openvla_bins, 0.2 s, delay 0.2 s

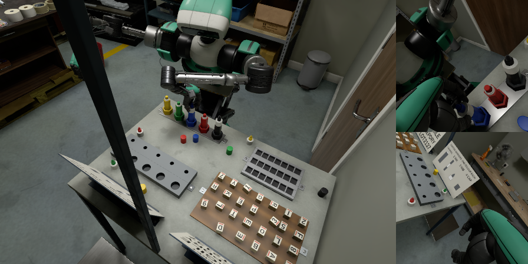R -428 -211 944, -3 67 74, 0 74 -67, 17, tips 15 24 124, 15 69 125, 6 43 74, -10 40 66, -22 39 60. L -27 -106 995, -3 67 74, -69 52 -50, 20, tips 15 -29 124, 25 -64 125, 6 -65 125, -10 -42 56, -22 -42 51. Base. Camera 1639, 3 -67 -75

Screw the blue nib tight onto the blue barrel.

128 128 128 128 128 128 45 128 128 128 128 128 128 128 128 128 128 128 128 128 128 128 128 128 128 128 122 121 62 127 133 129 129 125 129 128 124 129 128 128 128 128 128 128 128 128 128
